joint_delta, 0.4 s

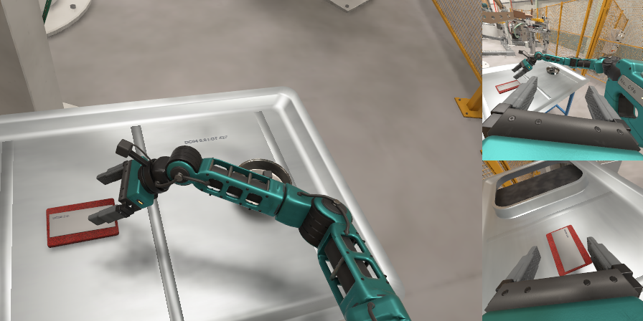R joints 55 54 -47 78 -97 48 -20, 647 -319 110, 70 40 -59, 50 -86 1, 91. L joints 43 38 -9 121 -59 73 -28, 352 91 337, -5 -99 -13, -100 6 -3, 94. Torso joints 174. Camera 233 60 890, 21 -62 -76, -88 -46 13

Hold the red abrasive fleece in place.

R480576504627411478687500 L500500500500499500501500
